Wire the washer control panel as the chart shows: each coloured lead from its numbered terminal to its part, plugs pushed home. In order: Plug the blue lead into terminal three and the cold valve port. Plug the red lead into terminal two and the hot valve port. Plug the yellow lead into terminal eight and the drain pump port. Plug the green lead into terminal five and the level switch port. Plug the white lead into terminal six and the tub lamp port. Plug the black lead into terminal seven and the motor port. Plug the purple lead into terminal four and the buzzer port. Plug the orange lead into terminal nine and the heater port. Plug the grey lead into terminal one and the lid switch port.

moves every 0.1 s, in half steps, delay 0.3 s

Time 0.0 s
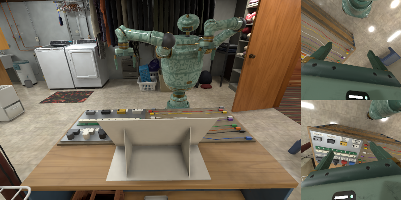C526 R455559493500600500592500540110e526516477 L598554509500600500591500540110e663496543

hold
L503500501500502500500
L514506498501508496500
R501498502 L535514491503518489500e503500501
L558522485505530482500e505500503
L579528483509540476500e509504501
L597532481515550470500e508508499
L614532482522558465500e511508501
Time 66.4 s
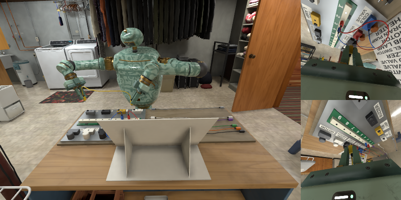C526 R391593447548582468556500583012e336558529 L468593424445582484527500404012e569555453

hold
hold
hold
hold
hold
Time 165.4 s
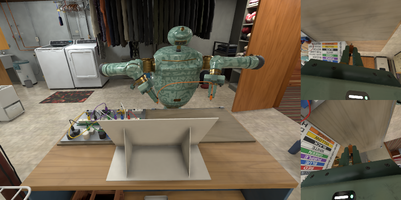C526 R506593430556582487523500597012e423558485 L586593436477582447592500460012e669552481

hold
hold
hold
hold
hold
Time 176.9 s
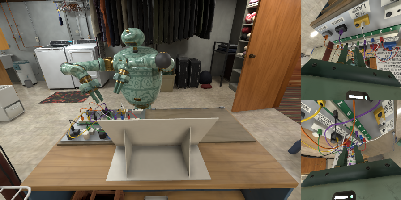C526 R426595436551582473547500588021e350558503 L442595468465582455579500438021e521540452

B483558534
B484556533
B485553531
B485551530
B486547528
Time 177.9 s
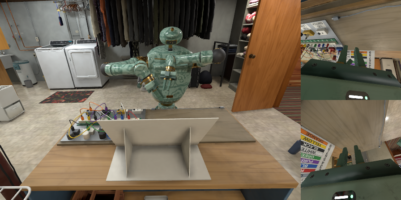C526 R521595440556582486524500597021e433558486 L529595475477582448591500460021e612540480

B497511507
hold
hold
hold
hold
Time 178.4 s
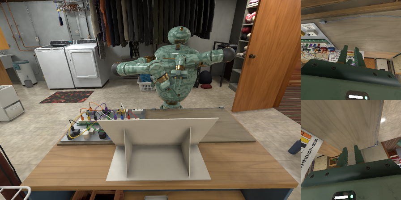C526 R537595443556582489520500598021e444558485 L543595478479582447593500463021e623540485

R500500502500500502500 L504500502
R492502508500500510500 L516502502506506492500
R484506516502498520500 L536508501512512482500
R473514530503496536500 L570514499521522468500
R461522541505496550500 L598522500529530456500
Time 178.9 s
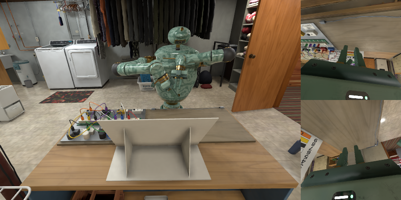C526 R537595443556582489520500598021e444558485 L543595478479582447593500464021e623540485

R455524547507496558500 L610524500535534449500e556506513
R451526549507494564503 L616526500537536445503e546504513
R449526549507494564500 L618526500537538445500e534498513
R449526549507494564500 L618526500537536445500e524492510
R449524549507496564500 L616524500537536445500e512494506
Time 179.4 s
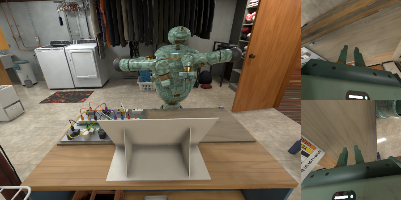C526 R527600453518598494516503599021e452546481 L566601478502596472576480438022e639541489

R449524549507496562500 L614524500535536445500e502498502
R451524549507494562500 L614524500535536445500e498500500
R449526549507494564500 L616524498535536443500e498496500
R451528547507496564500 L616528498535536445500e490494498
R453532545507496558500 L608534500533534449500e488506494
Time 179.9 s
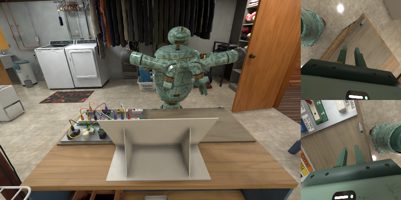C526 R513608466461592500508504600024e470533476 L598608478546589496536477410024e643541490

R463548537505496546500 L584548497525528458500
R476564526503496532500 L556562499517520470500
R488558514502498516500 L530558501508510484500
R498542506 L510542500
R500522502 L500522500
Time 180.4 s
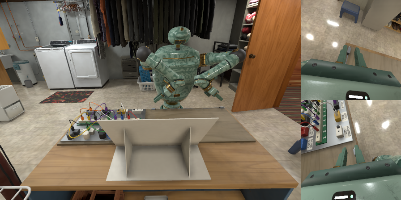C526 R501618477420560502502500600024e495538471 L626619477579561500501497400024e642547488

R500508502
hold
hold
hold
R500502498502496498500 L498502500500502500500
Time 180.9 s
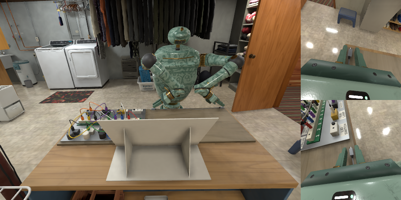C526 R500626478418557502502500600024e497543470 L628627477582557499499500400024e641552487

R500508498502492498500 L498508500
R498516498502490500500 L498516498
R498522498502492500500 L498522498502502500500
R500522500 L498520500e504526500
R500516502e496520496 L498516502
R500508502 L500510502
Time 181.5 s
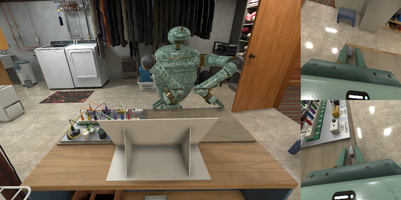C526 R500629478418558498497499600024e497545469 L628629476582557498498500400024e641554487

hold
R500504500500500500497 L500502500500500500497
R500504500
R498504500500500498476 L500504500500500502479
hold
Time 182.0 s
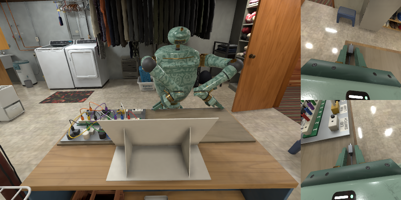C526 R500632478418557497495498600024e497549469 L627632476582557497497500400024e641558487

hold
hold
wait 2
R500488500 L500488502
R502472498500500496500 L496472500500500504500
R502450494500500486500 L482450498496496514500
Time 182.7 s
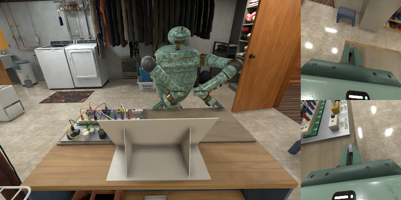C526 R500632478418558497495499600012e497549469 L627632476582557497497500400012e641558487

R502436486500500472500 L466438495492490528500
R500440476503500454500 L448438489487486546500
R499448468505500440500e333492541 L436446483483482560500e561494533
R497450462505500432500 L428450479481478568500e565514535
R497450460503502428500 L426450477481476572500e561524535
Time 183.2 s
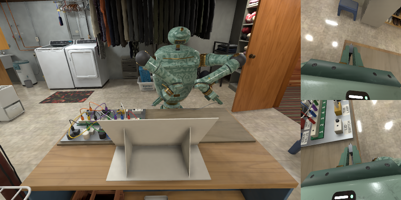C526 R501621475429571497495499600012e487539471 L622621475571570498502495400012e644550489

R499450460503500426500 L426450479481478572500e557532535
R499452460503500428500 L426450479479478570500e549536533
R499452460503500430500 L426452479479478570500e541546531
R499452460503500430500 L426452479481478572500
R499454462503500430500 L428454479481478572500
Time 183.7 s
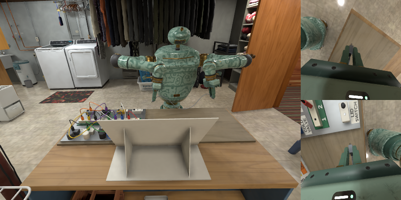C526 R501606464495600501494499600012e438547492 L600606469510599490532487406012e663554500

R499456466503500434500 L434456479481480566500
R498466474503500450500 L450466485485486550500
R500480484501500470500 L470480491491490530500
R500492492500500486500 L486492496496496516500
R500498498 L496498500
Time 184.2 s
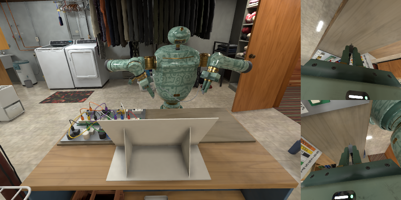C526 R500594454552585504494500600012e426556506 L582594463457586471553498415012e670567506

hold
hold
hold
hold
R502500502
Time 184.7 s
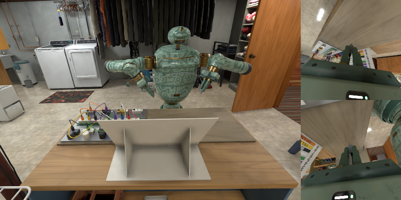C526 R500593453557582504494500600012e426557507 L580593463452582469555500416012e671569508

hold
hold
R500500502
hold
hold
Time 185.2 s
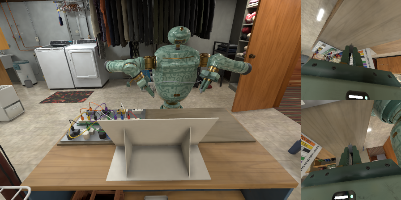C526 R501593453557582504494500600012e426557507 L580593463452582469555500416012e671569507

hold
hold
hold
hold
hold
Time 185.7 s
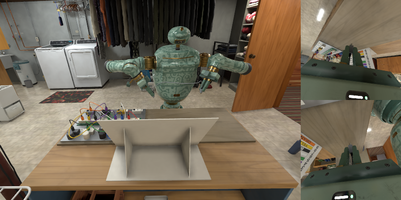C526 R501593453557582504494500600012e426557507 L580593463452582469555500416012e671569507

hold
B501499497
B505495487
B510490475
B513486465
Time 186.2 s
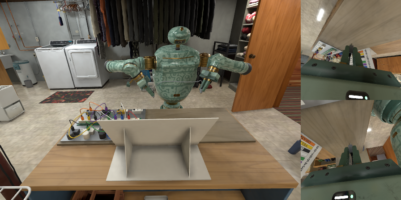C526 R501593453557582504494500600012e426557507 L580593463452582469555500416012e671569507

B516482456
B519479449
B520478446
B519478447
B518480451
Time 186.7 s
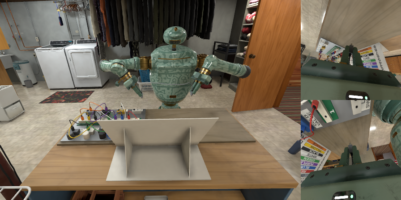C526 R479593453557582497506500600012e413557514 L559593453448582475544500410012e657569489

B516483457
B513486467
B509491478
B504496490
hold
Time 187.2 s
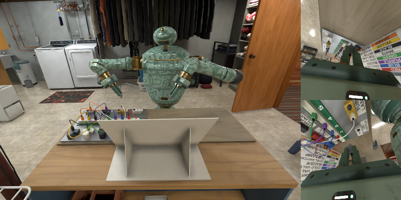C526 R445593458556582486525500597012e391557533 L523593442445582486526500403012e623569456

hold
hold
hold
hold
hold
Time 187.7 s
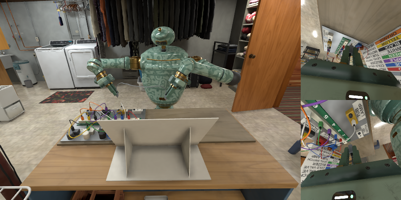C526 R442593459555582485527500596012e389557535 L520593441444582486524500403012e620569454

R511500503 L483500499
R525504506 L461504496
R544508511 L432510491
R561510513 L405512487
R572512514 L388514487
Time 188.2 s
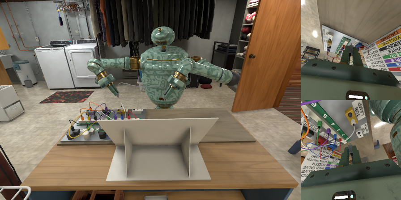C526 R445593459555582485527500596012e389557534 L516593441444582487524500403012e616569452

R577514515 L380514487
R577516517 L382518487498498501500
R571520517 L390522486
R554534511 L415534490499498503500
R537550509e506512481 L441550494
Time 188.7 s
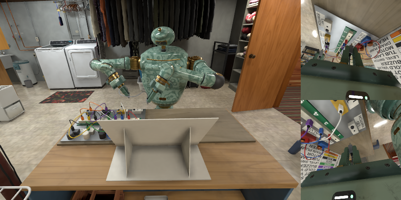C526 R462597462555582485527500596012e390557530 L489597438445582487524501403012e593570445

R521564506 L472564497
R505568503 L491568499
R500552500 L500552500
R498530501 L503532501
R501514502 L503514501
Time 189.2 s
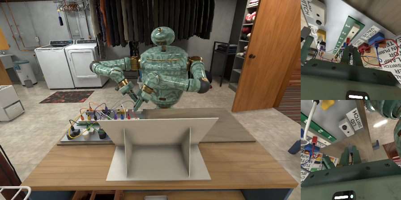C526 R473612465555582485527499596012e392562523 L472613436445582486525500403012e574580447

R501506502 L501504502
hold
hold
R500498500
hold
